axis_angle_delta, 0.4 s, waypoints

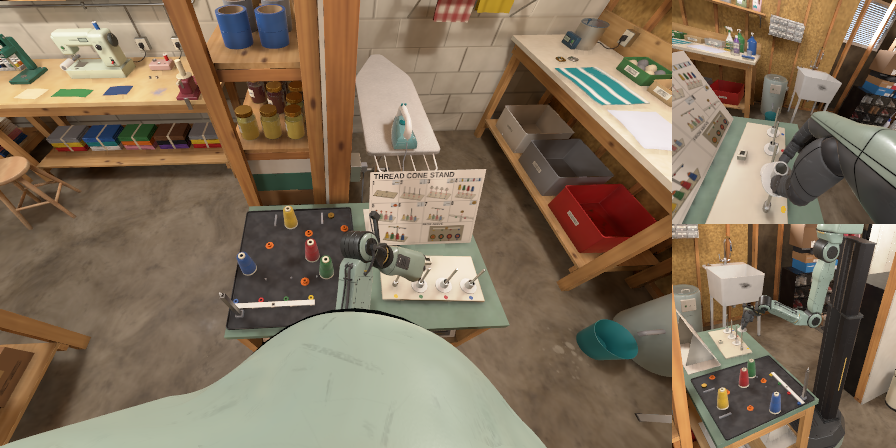R 512 -119 1014, 37 -9 -92, -13 -99 4, 9, tips 20 36 148, 21 74 149, 9 54 76, -14 51 68. Base. Head 12 54. Camera 101 15 1747, 57 12 -81, 20 -98 0

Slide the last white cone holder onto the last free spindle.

position: 0.1 0.0 -8.9; rotation: 0.94 -0.33 -0.05 1.7; gripper: 0.0; thumb: 0.1 1.3 -0.3; index: 0.2 -1.3 -0.4; middle: 0.0 0.0 0.0; ring: 0.0 0.0 0.0
base: 0.0 0.0 0.0
